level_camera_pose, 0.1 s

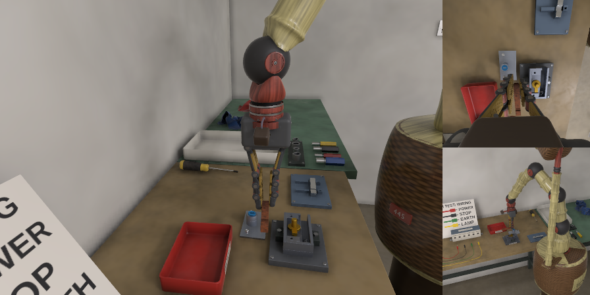R 82 315 512, 1 100 1, 98 -1 -20, 13. Camera 412, -2 36 93, 100 4 0
R520579378501600501598499480013

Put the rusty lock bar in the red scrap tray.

R508579374500600500598500481000
